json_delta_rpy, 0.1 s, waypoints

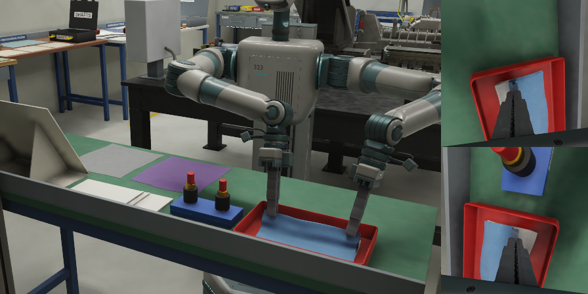R 704 140 53, 35 8 -93, -93 13 -34, 3. L 734 346 52, 32 -17 -93, 93 -13 35, 2. Base. Camera 1837 371 645, -89 -30 -34, -32 95 1

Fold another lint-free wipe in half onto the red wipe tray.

{"right": {"position": {"x": -13.3, "y": 1.8, "z": -16.0}, "rotation": {"roll": -0.1, "pitch": -0.3, "yaw": 0.0}}, "left": {"position": {"x": -15.2, "y": 1.2, "z": -18.0}, "rotation": {"roll": 0.6, "pitch": 0.2, "yaw": -0.1}, "grip": 0.03}}
